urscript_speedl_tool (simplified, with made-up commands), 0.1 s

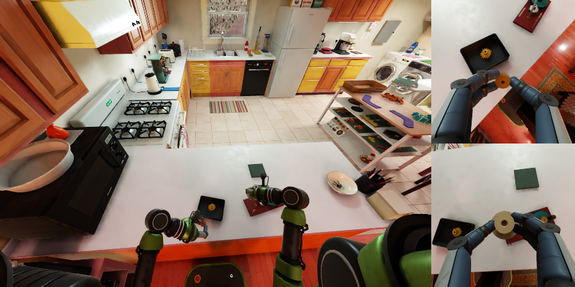R 205 680 337, -4 82 57, 100 0 7, 24, tips 0 -19 145, 12 21 146, -12 22 147. L -53 729 192, 42 82 39, 69 -2 -72, 15, tips 0 18 145, 12 -14 145, -12 -14 145. Base. Camera 1808, 1 72 69, 100 -1 0

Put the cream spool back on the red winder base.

right: speedl(in_tool([-0.033, 0.075, 0.020, 0.00, 0.00, 0.00]), a=5)
right: rq_move(236)
right: set_thumb([0.000, 0.000, 0.000])
right: set_index([0.000, 0.000, 0.000])
right: set_middle([0.000, 0.000, 0.000])
left: speedl(in_tool([0.000, 0.000, 0.000, 0.00, 0.00, 0.00]), a=5)
left: rq_move(254)
left: set_thumb([0.000, 0.000, 0.000])
left: set_index([0.000, 0.000, 0.000])
left: set_middle([0.000, 0.000, 0.000])
set_base([0.000, 0.000, 0.00])
